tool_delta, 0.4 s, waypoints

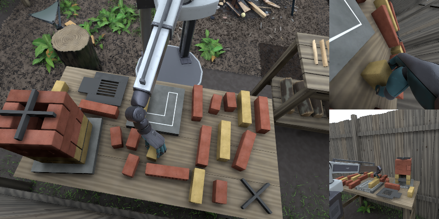R -10 948 244, -13 90 -41, 95 0 -30, 45, tips 15 18 122, 21 78 123, 4 78 123, -12 78 119, -28 77 107. Base. Camera 990, 4 90 44, 100 -4 0

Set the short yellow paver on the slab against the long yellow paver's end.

R490500475501500502485t502525493i500484498m500492498r500496499l501499500 B500500500
